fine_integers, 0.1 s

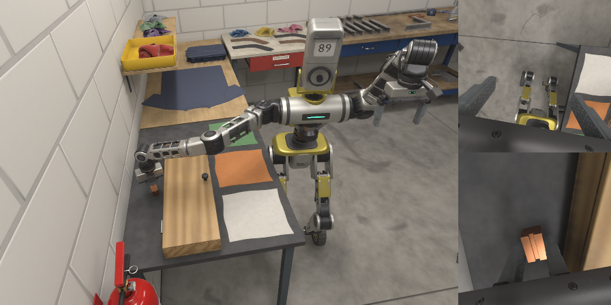R 244 -729 851, 0 0 -100, -40 92 0, 28. L 444 139 1288, 0 0 -100, 0 -100 0, 110. Base. Camera 1197 -352 1793, -78 -2 -62, 1 100 -5
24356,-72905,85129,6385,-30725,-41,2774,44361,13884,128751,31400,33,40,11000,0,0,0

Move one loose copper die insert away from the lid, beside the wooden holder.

24360,-72910,85578,6392,-30725,-50,5,44362,13873,128748,31402,31,39,11000,20,-1,0
